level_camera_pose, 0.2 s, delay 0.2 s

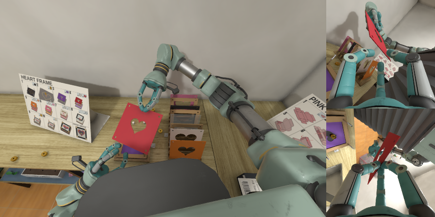R -68 380 320, -36 47 -80, -19 -88 -43, 0, tips 0 -8 146, 5 4 146, -5 4 146. L -160 470 190, 71 -43 55, -20 -88 -43, 33, tips 0 24 146, 21 -12 147, -21 -12 147. Base. Camera 668, 0 76 64, 100 0 0
R483595330464547420481412457000t500500500i500500500m500500500 L460618298571457555480412457033t500500500i500500500m500500500 B500500500

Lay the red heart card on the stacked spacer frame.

R483595330464547420481412457026t500522485i473484477m527483475 L464615300572458556482411457022t500495500i496503500m505503500
